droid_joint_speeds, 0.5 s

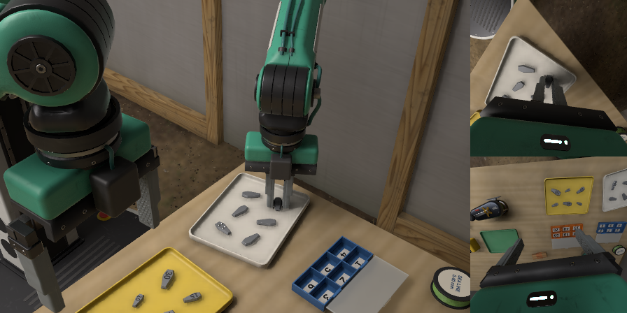R joints 103 49 -92 88 -82 98 -142, 642 -329 239, 0 0 -100, 0 100 0, 110. L joints 87 20 -102 86 88 -77 6, 618 44 18, 0 0 -100, 87 49 0, 15. Torso joints 575. Camera 923 -524 588, -46 66 -60, 82 57 0

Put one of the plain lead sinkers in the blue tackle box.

[-0.01, 0.00, 0.00, 0.00, -0.01, -0.01, 0.00, 0.00, 0.05, -0.02, 0.02, -0.06, 0.05, -0.03, -0.17, 0.90, 0.007]
